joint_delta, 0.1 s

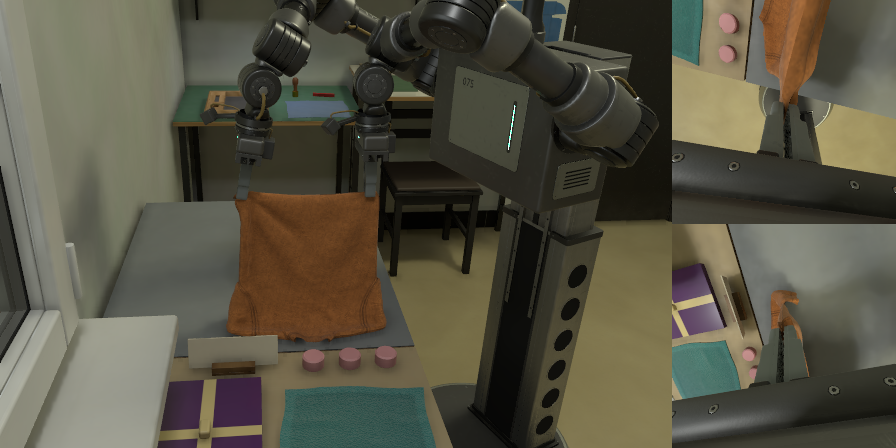R joints 121 8 -125 85 -62 22 9, 614 -123 293, 18 -3 -98, -38 -92 -4, 3. L joints 124 -7 -103 110 -65 26 6, 385 -28 294, 2 6 -100, -37 -93 -7, 4. Torso joints 731. Base. Camera 1012 947 770, -45 -78 -43, -88 48 3

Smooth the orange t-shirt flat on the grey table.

R489520498524507480503497 L485475496490503484511502 B500500500
